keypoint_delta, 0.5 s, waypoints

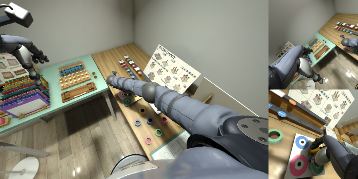R -41 688 492, 0 100 0, 98 0 20, 30, tips 15 24 124, 24 69 125, 6 69 125, -10 39 64, -21 38 58. L -307 233 264, 0 100 0, 34 0 -94, 96, tips 15 12 123, 21 -106 124, 4 -106 125, -13 -107 122, -28 -104 102. Base. Head -20 52. Camera 729, 0 79 61, 100 0 0

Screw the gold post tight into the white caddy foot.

R501500501525501471475501529t500500500i500500500m500500500r500501502l500501501 L500500499 B500500500 E501500
